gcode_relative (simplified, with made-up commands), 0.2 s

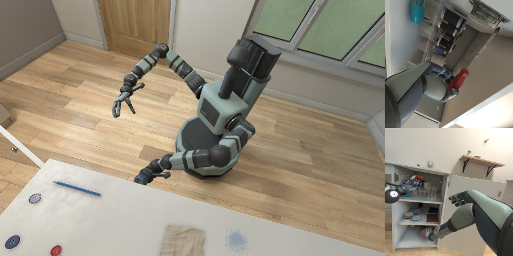R 549 -181 634, 11 79 -60, 88 20 43, 81, tips 13 -10 103, 18 89 104, 3 90 105, -11 90 102. L 705 209 683, 55 10 83, -72 -45 53, 17, tips 11 -24 104, 20 -52 105, 5 -53 105, -8 -32 49. Camera 716 444 1333, -46 -43 -78, -80 57 17

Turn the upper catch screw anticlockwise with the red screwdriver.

T1 G91 G1 X0.0 Y0.1 Z0.0
T2 G91 G1 X1.2 Y0.8 Z2.6 A-7.0 B8.7 C0.8 S1.6
